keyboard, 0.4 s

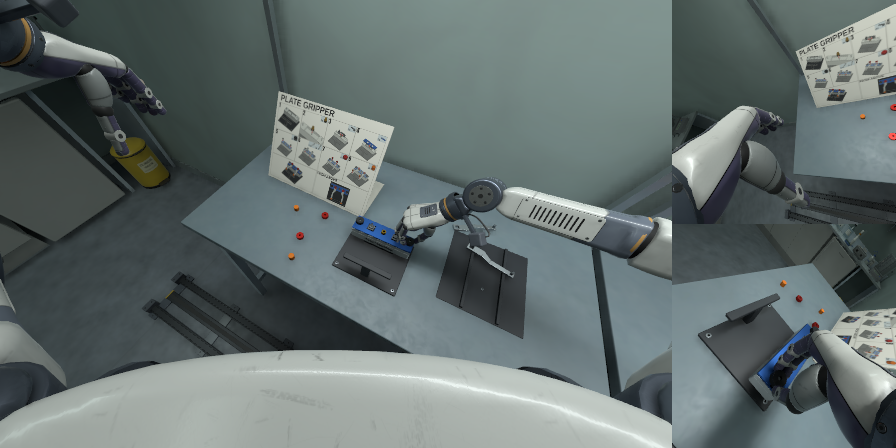R 208 544 329, 0 100 1, -99 0 17, 16, tips 13 29 124, 23 60 126, 7 58 125, -10 43 56, -22 42 51. L -331 214 354, 0 100 0, -1 0 -100, 96, tips 15 12 123, 21 -106 124, 4 -106 125, -13 -107 122, -28 -104 102. Camera 627, 0 82 58, 100 0 0

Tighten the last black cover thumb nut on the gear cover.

R> s2 k1 e8 x15
